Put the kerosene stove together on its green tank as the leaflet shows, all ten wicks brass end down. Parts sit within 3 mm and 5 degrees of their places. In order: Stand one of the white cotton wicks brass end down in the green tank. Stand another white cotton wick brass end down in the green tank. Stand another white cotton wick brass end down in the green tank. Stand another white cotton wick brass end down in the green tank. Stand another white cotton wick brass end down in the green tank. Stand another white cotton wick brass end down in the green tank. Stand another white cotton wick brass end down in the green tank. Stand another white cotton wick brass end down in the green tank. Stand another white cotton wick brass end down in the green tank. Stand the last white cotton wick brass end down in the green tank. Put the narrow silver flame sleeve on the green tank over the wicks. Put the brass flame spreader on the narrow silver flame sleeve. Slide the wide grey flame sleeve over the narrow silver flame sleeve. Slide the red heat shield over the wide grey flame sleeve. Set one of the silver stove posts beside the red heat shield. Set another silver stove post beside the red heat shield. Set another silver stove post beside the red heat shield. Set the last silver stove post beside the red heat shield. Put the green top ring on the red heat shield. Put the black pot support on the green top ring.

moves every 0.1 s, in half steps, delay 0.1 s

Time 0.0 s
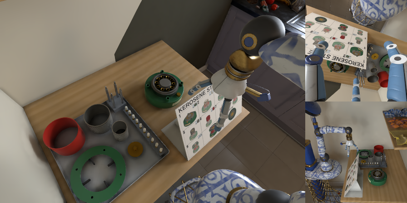C557 R556611317500600500411500455142t500418647i571541647m429541647e599554248

hold
Rt500498499i502501499m498501499
Rt500490495i509505495m491505495
Rt500481488i518510489m482510489
Rt500477483i521512484m479512484
Rt500482485i517510486m483510486
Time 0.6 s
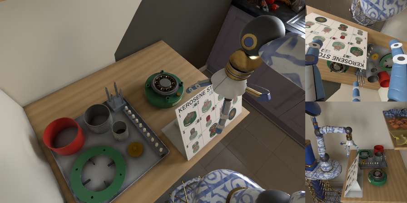C557 R556611317500600500411500455142t500397633i589551635m411551635e599554248

hold
hold
hold
R497500500500498500500t500501501i500500499m500500499
R484504490502490499500t500506505i494497504m506497504
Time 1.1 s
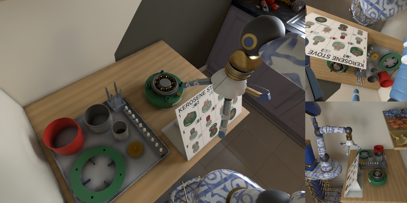C557 R556611317500600500411500455142t500391627i596555629m404555629e599554248

R468510482502480496500t500512510i489494508m511494508
R463512478502476496500t500511509i489493508m511493508
R461512480502474496500t500512509i490494508m510494508
R463510478502474496500t500512509i491495507m509495507
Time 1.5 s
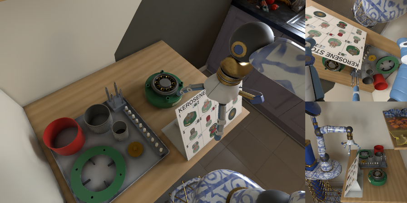C557 R550613313502600502418503443142t500402637i585549637m415549637e598554248

R464510480502476496500t500512508i489494508m511494508
R477506487502486499500t500511506i489494507m511494507
Rt500510503i489494505m511494505
Rt500508501i490494502m510494502
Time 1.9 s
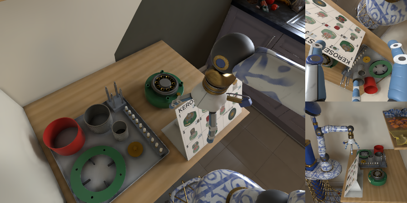C557 R544614310504600504427506432142t500418646i571541646m429541646e597554248

Ri491495501m509495501
Rt500503500i490494500m510494500
R500492500t500504500i490494500m510494500e498492501
R500476500t500508500i490494500m510494500e498476501
